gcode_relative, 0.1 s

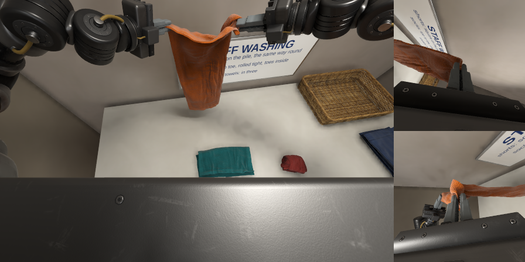R 579 -128 571, 44 83 -34, 21 -46 -86, 6. L 576 87 572, 79 -54 -29, 24 -17 96, 3. Base. Head 0 63. Camera 114 0 818, 45 0 -89, 0 -100 0

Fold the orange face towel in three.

T1 G91 G1 X0.0 Y0.0 Z0.0 A1.0 B1.5 C-0.3 S3.8
T2 G91 G1 X0.0 Y0.0 Z0.0 A0.0 B0.0 C0.0 S0.0
